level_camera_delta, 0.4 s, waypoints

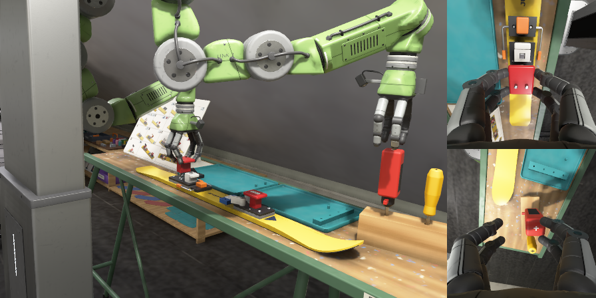R 370 138 843, -2 100 0, 55 1 83, 61, tips 18 -38 146, 18 39 146, -18 39 146, -18 -39 146. L -117 293 1249, 0 100 0, -75 0 -66, 37, tips 19 26 146, 18 -27 146, -18 -27 146, -18 26 146. Base. Camera 1249, 1 20 98, 100 -4 0

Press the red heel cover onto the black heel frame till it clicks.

R501500500500499501501t500499500i500500500m500500500r500500500 L500510501500500501486t499466483i501549471m501549472r501452472 B500500500
